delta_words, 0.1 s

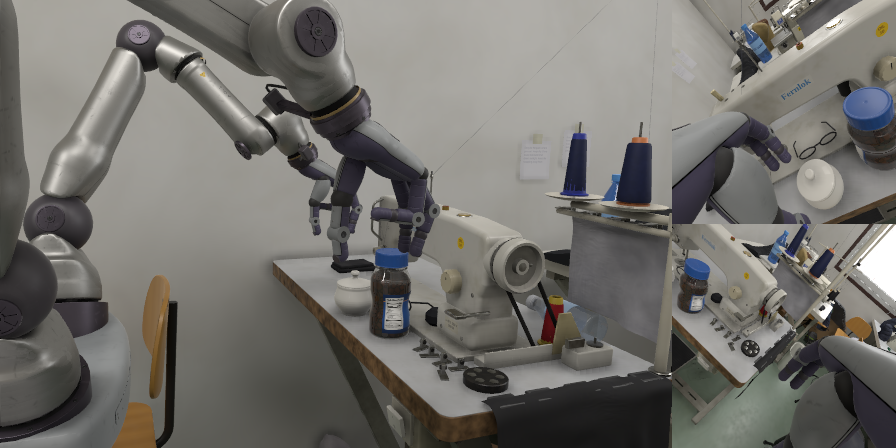R 51 136 655, -1 100 0, 86 1 52, 81, tips 16 3 137, 27 100 138, 6 100 138, -11 30 88. L 0 213 1201, 0 100 -1, -89 0 -46, 60, tips 17 -13 137, 26 -89 138, 5 -90 138, -11 -31 88. Camera 394, 0 17 99, 100 -2 0

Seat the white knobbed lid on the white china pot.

R right 0 close 1t500500500i500500500m500500500r500500499 L left 13 up 15 near 5 tipaway 0 close 1t500500500i500500500m500501500r500500500
